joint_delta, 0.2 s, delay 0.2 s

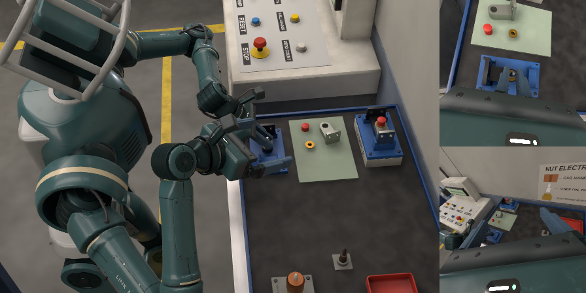R joints 65 55 -17 139 -106 85 39, 410 -175 354, 79 46 -40, 50 -87 -1, 110. L joints 59 37 -74 129 -150 95 76, 443 94 49, 63 -6 -78, -9 -100 0, 15. Torso joints 466. Base. Camera 334 -886 1173, -1 66 -75, 100 -6 -7

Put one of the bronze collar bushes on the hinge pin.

L499500499500499500500513
